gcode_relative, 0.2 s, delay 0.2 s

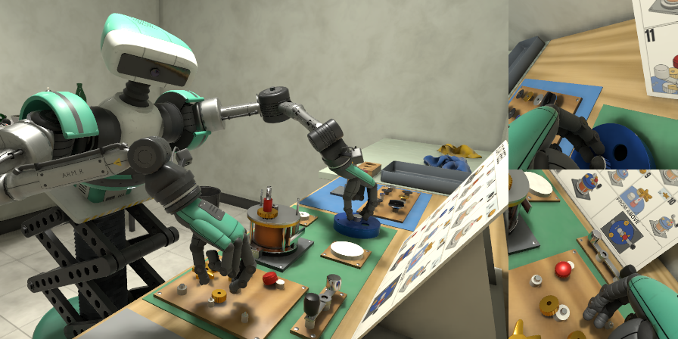R 618 -255 41, 0 0 -100, 90 43 0, 33, tips 15 23 125, 24 71 126, 6 71 126, -10 40 66, -21 39 59. L 706 191 33, 0 0 -100, -62 -79 0, 23, tips 15 -28 124, 24 -66 125, 6 -66 125, -10 -40 66, -22 -39 60. Base. Camera 923 -683 356, -49 83 -25, 85 52 5

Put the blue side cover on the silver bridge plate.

T2 G91 G1 X0.0 Y0.0 Z0.0 A0.0 B0.0 C0.0 S1.8
T2 M100 (thumb) 0.1 -7.0 -1.7
T2 M100 (index) -0.7 3.1 -0.6
T2 M100 (middle) 0.0 2.7 -1.4
T2 M100 (ring) 0.0 0.1 -2.3
